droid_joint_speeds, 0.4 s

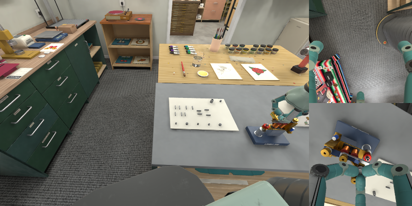R joints 111 107 -97 107 129 -123 -21, 260 -611 151, 8 -3 -100, 44 90 1, 8, tips 0 -12 132, 10 6 133, -10 6 133. L joints 3 135 5 100 -79 109 -115, 336 442 398, 0 0 -100, 0 -100 0, 142, tips 0 82 147, 71 -41 147, -71 -41 147. Torso joints 408. Base. Head -18 45. Camera 100 -26 566, 67 -22 -71, -31 -95 0

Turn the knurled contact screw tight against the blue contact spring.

[-0.36, -0.02, 0.24, -0.01, -0.04, 0.20, 1.94, 1.00, 0.000, 0.000, 0.000, 0.000, 0.000, 0.000, 0.000, 0.000, 0.000, 0.00, 0.00, 0.00, 0.00, 0.00, 0.00, 0.00, 0.00, 0.000, 0.000, 0.000, 0.000, 0.000, 0.000, 0.000, 0.000, 0.000, 0.001, 0.000, 0.000, 0.000, 0.00, 0.00]
